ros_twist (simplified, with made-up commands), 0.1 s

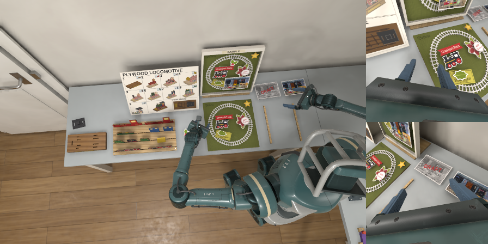R 440 -264 121, 59 39 -71, 57 -82 2, 110. L 492 251 72, 46 -54 -71, -76 -64 0, 55. Base. Camera 153 497 1398, 28 -10 -96, -36 -93 -1

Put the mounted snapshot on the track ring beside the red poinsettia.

right_twist: {linear: {x: 0.000, y: 0.000, z: 0.000}, angular: {x: 0.00, y: 0.00, z: 0.00}}
right_gripper: {position: 0.110}
left_twist: {linear: {x: -0.022, y: 0.203, z: 0.001}, angular: {x: 0.00, y: 0.00, z: 0.00}}
left_gripper: {position: 0.055}
cmd_vel: {linear: {x: 0.000, y: 0.000}, angular: {z: 0.00}}
